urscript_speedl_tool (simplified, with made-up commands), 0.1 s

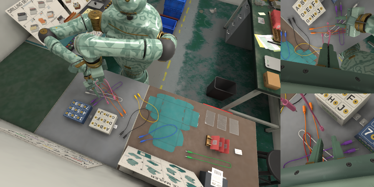R -217 783 381, 36 80 -49, -81 0 -59, 22. L -161 540 348, 0 100 0, -33 0 95, 2. Base. Camera 875, 5 89 45, 100 -6 0

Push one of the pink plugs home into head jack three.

right: speedl(in_tool([0.000, 0.000, 0.000, 0.00, 0.00, 0.00]), a=5)
right: rq_move(205)
left: speedl(in_tool([-0.011, 0.011, 0.007, 0.00, 0.00, 0.00]), a=5)
left: rq_move(254)
set_base([0.000, 0.000, 0.00])
